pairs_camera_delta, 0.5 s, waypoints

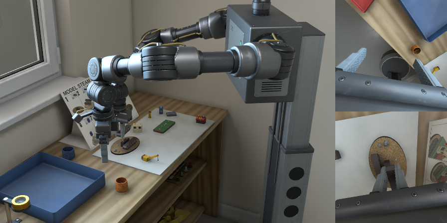R -217 103 2051, 0 91 42, -92 -16 36, 18. L -210 130 1522, 0 91 42, -9 -42 90, 110. Base. Camera 1034, 0 -91 -42

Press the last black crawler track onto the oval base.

R: position x=-20 y=+16 z=-3 rotation rx=+0.0 ry=+2.6 rz=+1.7 grip=-18 | L: position x=+0 y=+0 z=+0 | base forward=+1 left=+0 turn_left=+0.0
